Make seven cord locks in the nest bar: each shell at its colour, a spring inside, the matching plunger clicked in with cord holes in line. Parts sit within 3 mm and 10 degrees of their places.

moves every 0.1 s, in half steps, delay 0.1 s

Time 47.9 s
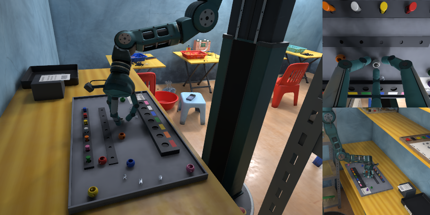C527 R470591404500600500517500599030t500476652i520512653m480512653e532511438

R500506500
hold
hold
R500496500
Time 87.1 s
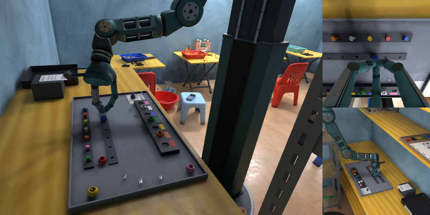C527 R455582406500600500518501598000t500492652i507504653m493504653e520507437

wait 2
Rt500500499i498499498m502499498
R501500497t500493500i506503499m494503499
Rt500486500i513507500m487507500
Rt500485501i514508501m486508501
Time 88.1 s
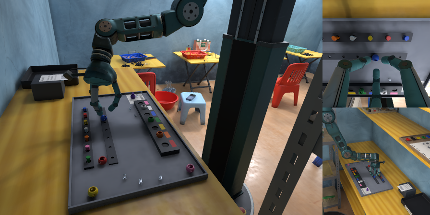C527 R455583406500600500518500598032t500476652i521512653m479512652e520507437

R502502499i499500499
R506504498
hold
R504502499
hold
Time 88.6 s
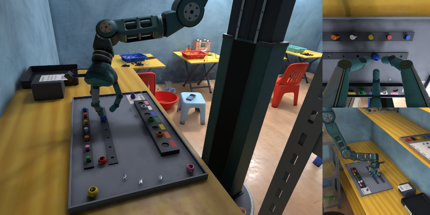C527 R456583406500600500518500598031t500476652i520512652m479512652e521507437

hold
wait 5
R500500500501500502500i499500500m501499500
R500500500498498507500t500505499i494497498m506496498
R502500499494498515500t500501500i499500500m501499500
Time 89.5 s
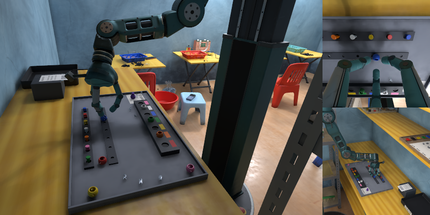C527 R456583406499600500517501598031t500476652i520512652m479512652e522507437

R503500501491498524500t500505498i494496497m507496497
R504502501488496534500t500499501i502501501m498501501
R504502501486494539500
R503500501485496537500i504502502
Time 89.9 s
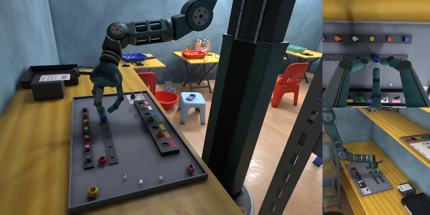C527 R456583405479597492514511598023t500479652i517510651m483510651e534511440

R501500502487498530500t500499500
R501502502494498519500
R500502500497498509500
hold
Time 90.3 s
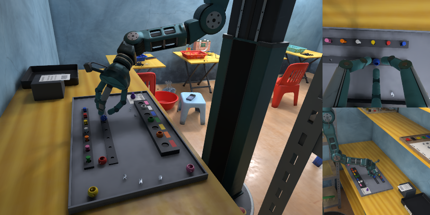C527 R456583406462591484509520597028t500477652i520511652m481511652e541512442

hold
hold
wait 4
R500506500
R501514502
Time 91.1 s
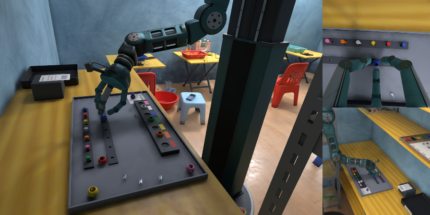C527 R456583405461591484508521597028t500477652i520511652m481511652e541512442

R501522502
R500528500
R500524500
R499516498
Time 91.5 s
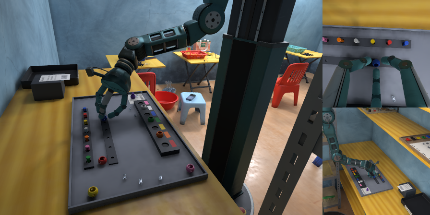C527 R456589406461591484508521597028t500477652i520511652m481511652e539512442

R500508500
hold
hold
Rt500502500i498499500m502499500
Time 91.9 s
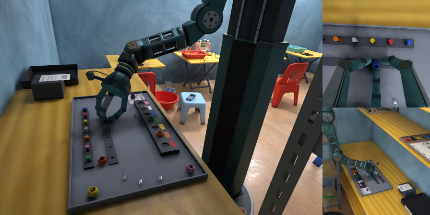C527 R456590406461591484508521597028t500477652i520511652m481511652e538512442

Rt500504500i496498500m504498500
Rt500504500
Rt500504500i496498500m504498500
Rt500504500i496498500m504498500
Rt500504500i496498500m505497500
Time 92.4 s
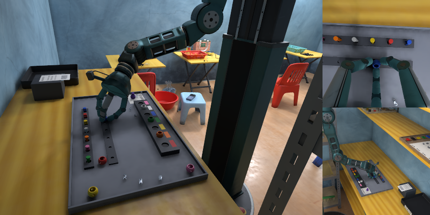C527 R456590406461591484508521597020t500482652i516509652m484509653e538512442

Rt500501500i498499499m503499499
Rt500504498i494497497m507496496
hold
Rt500503498i496498498m505497497
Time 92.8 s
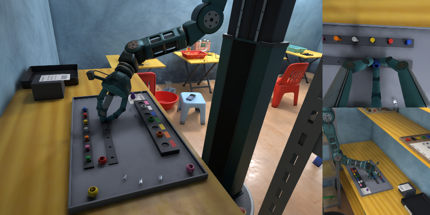C527 R456590406461591484508521597018t500483652i515508652m484509653e538512442

hold
Ri496498498m506497497
Rt500502499m505497497
hold
hold
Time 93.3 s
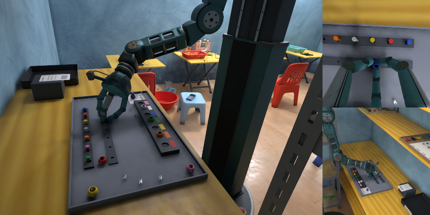C527 R456590406461591484508521597018t500483652i515508652m484509653e538512442

R497498499m505497498
R499494498
R500486500
R502480499501500497500t500503499m507496497
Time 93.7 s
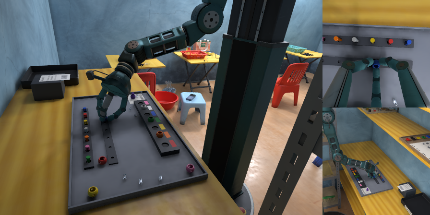C527 R456589405461591484508521597016t500484652i513508652m485509652e539512442

R506480500503500491500t500501500m502499499
R512482498506500485500t500501500m501499500
R516488497509500478500t500499501i502501502m498501502
R512496498509500482500t500502501i499500502m501500502
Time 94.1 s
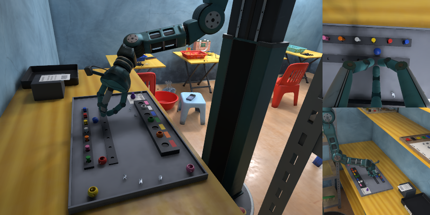C527 R458585405469594486510517598010t500485651i511506651m489506651e538512441

Rt500503501
Rt500504501i496498501m503498501
Rt500504500i496497500m504498500
Rt500505500i495497500m504497500
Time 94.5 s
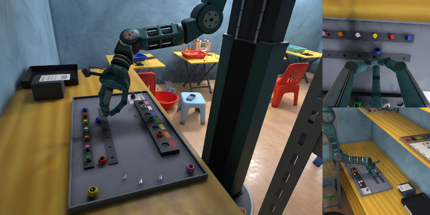C527 R459585405474596489511514598006t500488653i510506653m490506653e538512441

Rt500501500i499500500m501500500
R500494500501500497500t500492500i507504500m493504500
R497484499t500487499i512507499m489507499
R491458497505504490500t500488500
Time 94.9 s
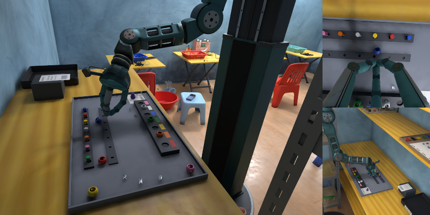C527 R459584405475596490511513599008t500487653i510506653m489506653e537512441

R485430494508506480500i507504500m493504500
R477420493509508472500
R472424492513510464500
R468446492514510459500
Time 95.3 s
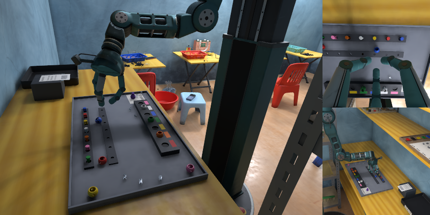C527 R456570404490599496517505598028t500477653i519511652m481511652e526509438

R467474490513510458500
R472490491511510463500
R478496492509508470500
R486500496506506479500
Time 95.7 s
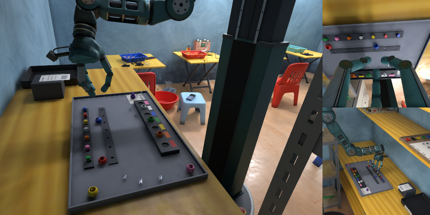C527 R450564403519598505523490597028t500477653i519511652m481511652e505498432

R493498498503504491500
R497498499501502497500
R500500500
hold
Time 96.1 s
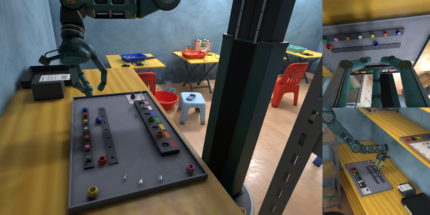C527 R449564402527596507525486596028t500477653i519511652m481511652e501495431

hold
hold
R500506500
R500520500e497516499
R500534500e497532499
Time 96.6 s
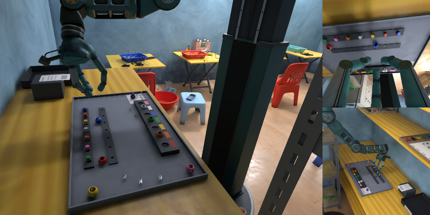C527 R449565402526596507525486596028t500477653i519511652m481511652e501496431

R500548500e497540499
R499548498e497538499
R500540500e497538499
R500534500e500538500
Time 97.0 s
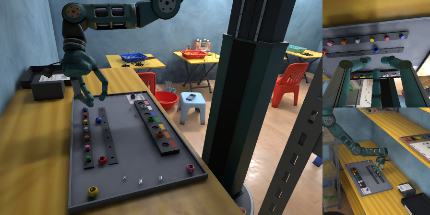C527 R449575402526596507525486596028t500477653i519511652m481511652e501505431

R500536500e500538500
R500538500e500540500
R500534500e500542500
R500524500e503540501
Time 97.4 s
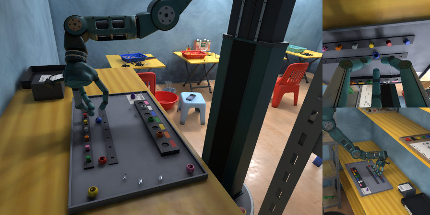C527 R449583402526596507525486596028t500477653i519511652m481511652e501513431

Re500522500
hold
hold
hold
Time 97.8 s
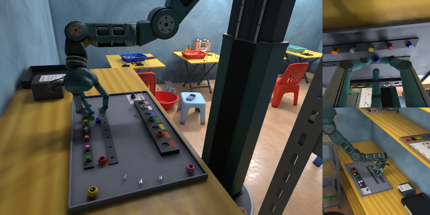C527 R449585402526596507525486596028t500477653i519511652m481511652e501516431

hold
R504502501
R509506501
R511514502
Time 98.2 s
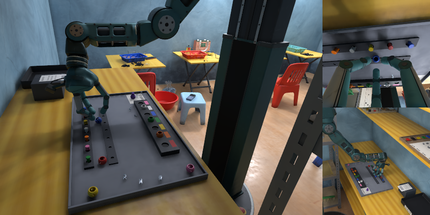C527 R450585402526596507525486596028t500477653i519511652m481511652e502517431

R507520502
R503522501
R500522500
R500518500
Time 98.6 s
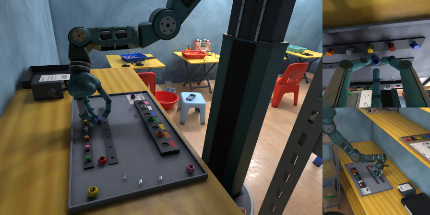C527 R451590403526596507525486596028t500477653i519511652m481511652e502517431

R500510500
hold
R500502500
Rt500503500i498499500m502499500
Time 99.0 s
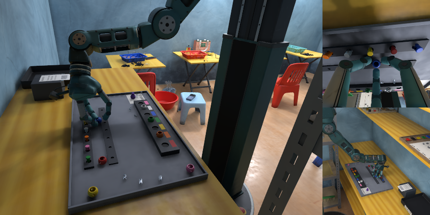C527 R451591403526596507525487596028t500478652i519511652m481511652e502516431

Rt500505500i496498500m504498500
Ri496497500
Rt500505500i496497500m504498500
Rt500505500i495497500m504498500
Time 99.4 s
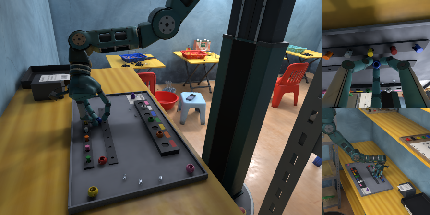C527 R451591402526596507525487596019t500482653i516509653m484509653e502516431

Rt500501500i499500500m502499500
Rt500505497i493496496m506497497
Rt500509495i487493492m512493493
Rt500514493i483490490m516491490
Rt500513494
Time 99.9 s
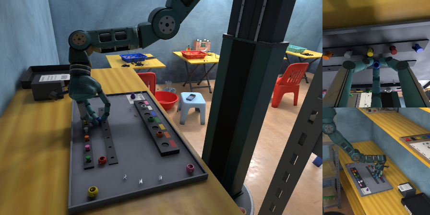C527 R451591403526596507525486596016t500484652i514508652m486508652e502516431

hold
Rt500512494
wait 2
R500498500
R500494500
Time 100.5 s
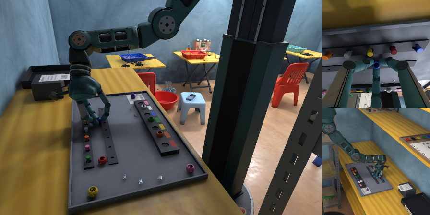C527 R451591403526596507525486596016t500484652i514508652m486508652e502516431

R500484500500498500500
R503478501500496500500
R511476501497490505500
R520480502496482512500
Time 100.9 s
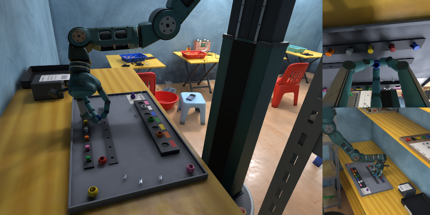C527 R451588403526596507523487596016t500484652i514508652m486508652e505518432

R532488506492468520500
R543496509489456525500
R554500511484446529500
R556500511478440529500
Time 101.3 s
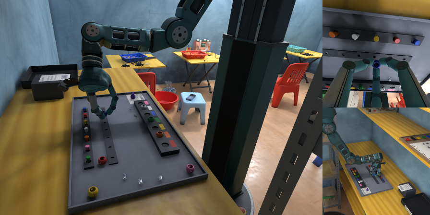C527 R458585404508600505498495600016t500484652i514508652m486508652e520527436

R553500512477442525500
R546502510477450520500
R534506507482462515500
R523510505486474509500
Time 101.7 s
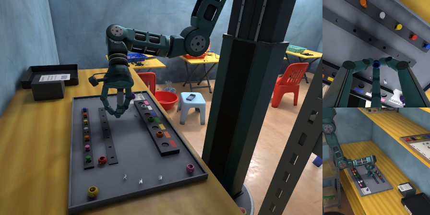C527 R469586406491599487459508591016t500484652i514508652m486508652e532531441

R511518502493486504500
R504526501498494501500
R501522502
R498514501t500509496i488493493m511494494
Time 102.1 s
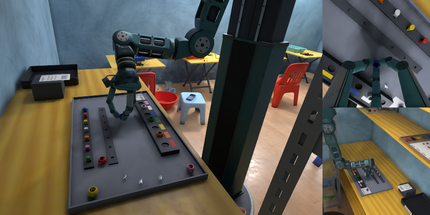C527 R471590406489598482450510586016t500484652i514508652m486508652e534532441

Rt500503499i496497498m504498498
R500500500t500499500i501500500m499500500
Rt500499500i501501500
Rt500498500i501501500m499501500
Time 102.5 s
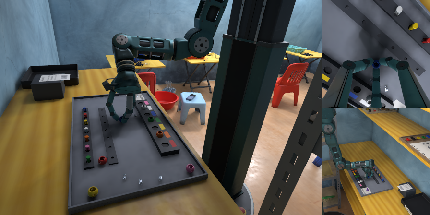C527 R471591406489598482450510586019t500483652i516509652m485509652e533532441

Rt500498500i502501500m498501500
Rt500497500i502501500m497502500
Ri502501500m498501500
Rt500498500i502501500
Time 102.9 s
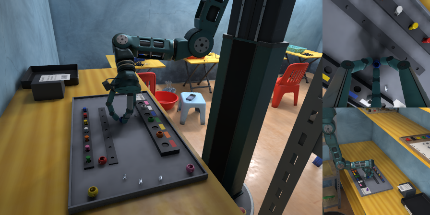C527 R471591406490598482450510586024t500480652i517510653m482510652e533532441

Rm499501500
Rt500499500
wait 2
R500494500500502500500t500498500i502501500m498501500
R500486500502508499500
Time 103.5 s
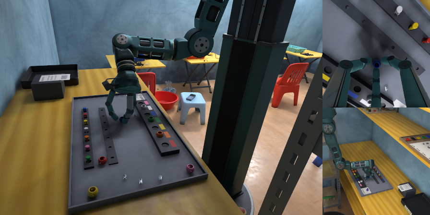C527 R471590406489598482451510586028t500478652i519511653m481511652e534532441

R502474499507520496500
R502468499510530492500
R502478499513542489500
R502492499515550487500
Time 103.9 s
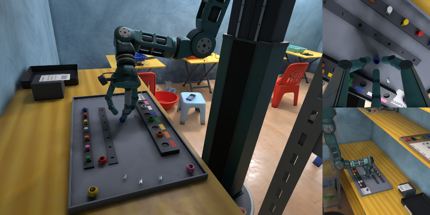C527 R471585407492599491471506595031t500476652i521512653m479512652e536532441

R501498497512546485500
R502498499509538489500
R502500499506524492500
R502500499503512495500
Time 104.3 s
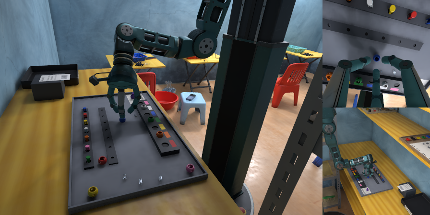C527 R472585407499600500499500600031t500476652i521512653m479512652e536532440

hold
hold
hold
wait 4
R498500501500510500500
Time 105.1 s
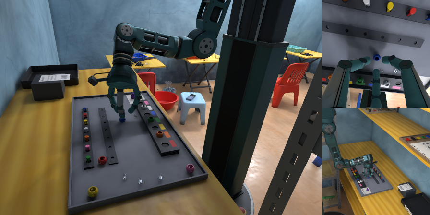C527 R472585407500600500500500600031t500476652i521512653m479512652e536532440

R498500501500524500500
R497500499500542500500
R497500499501556502500
R497500499501562502500
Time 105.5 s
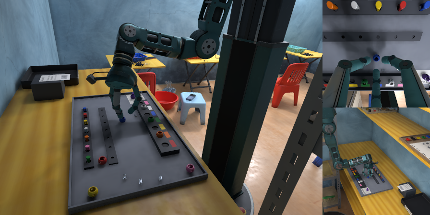C527 R471585407500600500529500596031t500476652i521512653m479512652e540533441

R496502499500562500500
R496510499500554500500
R497518499500544500500
R499524498500526500500
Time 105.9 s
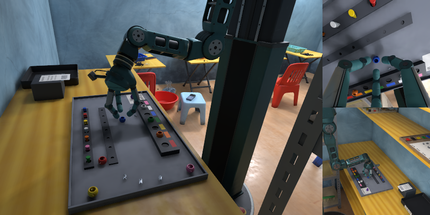C527 R470587406500600500564499577031t500476652i521512653m479512652e544533441

R500526500t500503500i497498500m502499500
R501520502501502502500t500505500i495497500m504498500
R500514500t500505500
Rt500505500i495497500m504498500
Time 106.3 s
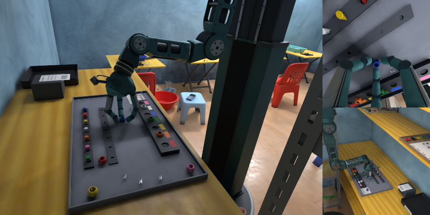C527 R470591406500600500568500574023t500480652i517510653m482510652e545533441

Rt500505500i495497500m504498500
Rt500505500i495497500m504498500
Rt500501500i498499499m501499500
Rt500505497i492495495m507496496
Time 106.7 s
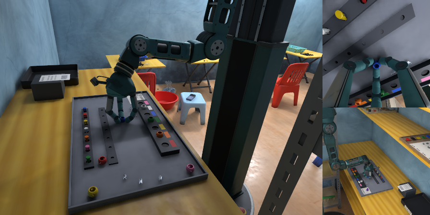C527 R470591406500600500568500574018t500483653i515509654m484509653e545533441

Rt500510494i486492491m513492492
Rt500513493i483490490m517490490
R500498500m516491491
R500494500
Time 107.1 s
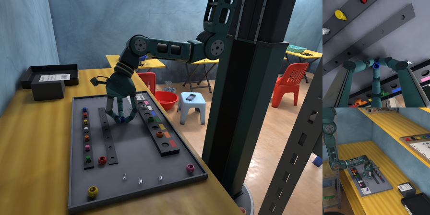C527 R470591406500600500568500574016t500485652i514508652m485509652e545533441

R500486500
R503480501500498500500
R508476504500490500500
R518478509499480498500
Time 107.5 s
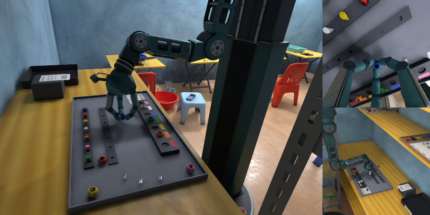C527 R471588407500600500565500576016t500485652i514508652m485509652e545533441

R534484514500464500500
R549492519500448500500
R561496526500434500500
R564498527499430498500
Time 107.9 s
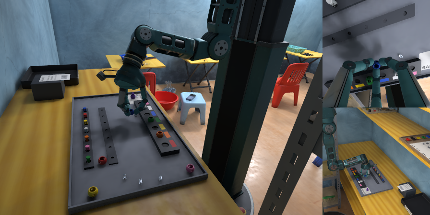C527 R481585411499600500534500594016t500485652i514508652m485509652e551534444

R556500523499438498500
R544502519499450498500
R527502512500468500500
R513500506502486499500
